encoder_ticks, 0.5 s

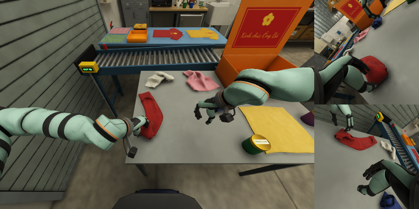R joints 128 82 -115 131 -108 55 -154, 437 -185 111, -22 -14 -97, 79 55 -26, 26, tips 12 20 104, 17 59 105, 3 59 105. L joints 78 59 -72 141 62 -87 99, 417 64 52, 6 -5 -100, -85 53 -8, 34, tips 12 -16 104, 17 -63 105, 3 -62 105. Torso joints 150. Base. Head 0 36. Camera 211 0 475, 64 0 -77, 0 -100 0
3505,2977,740,3543,825,2677,292,26,12,20,104,17,59,105,3,59,105,2940,2721,1231,3654,2750,1058,3173,34,12,-16,104,17,-63,105,3,-62,105,150,0,0,2048,2049,2453

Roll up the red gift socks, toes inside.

3505,2977,740,3543,824,2677,292,26,12,20,105,17,59,105,4,59,105,2870,2705,1209,3647,2623,1073,3171,34,12,-16,104,17,-63,105,3,-63,105,150,0,0,2048,2049,2453
